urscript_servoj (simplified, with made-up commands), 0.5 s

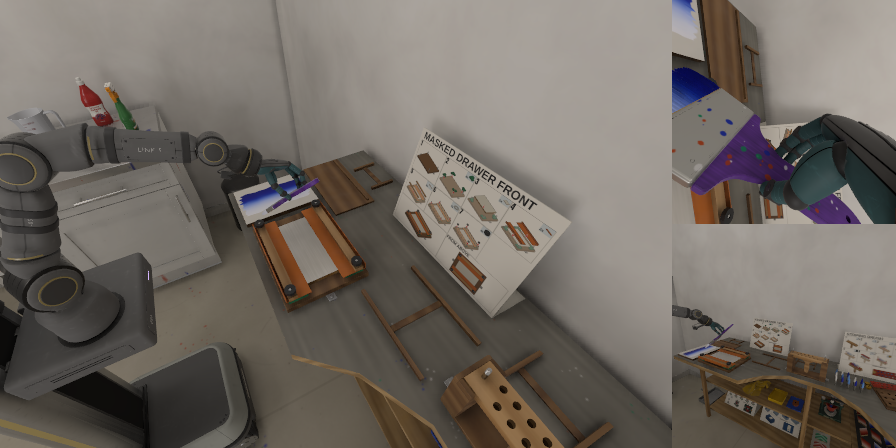R joints -34 20 -38 91 0 20 -27, 620 -17 219, 29 -48 -83, 92 37 11, 27, tips 13 20 104, 18 59 105, 4 60 105. Torso joints 512. Base. Camera 467 -618 703, 28 65 -71, 89 -45 -5
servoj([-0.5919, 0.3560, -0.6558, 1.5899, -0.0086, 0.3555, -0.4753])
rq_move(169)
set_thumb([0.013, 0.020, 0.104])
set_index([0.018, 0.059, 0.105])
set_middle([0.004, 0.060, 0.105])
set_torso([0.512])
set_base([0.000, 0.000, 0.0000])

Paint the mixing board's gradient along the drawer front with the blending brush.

servoj([-0.5911, 0.3549, -0.6551, 1.5895, -0.0077, 0.3571, -0.4760])
rq_move(217)
set_thumb([0.016, 0.049, 0.093])
set_index([0.017, 0.041, 0.099])
set_middle([0.004, 0.051, 0.102])
set_base([-0.011, -0.010, 0.0001])
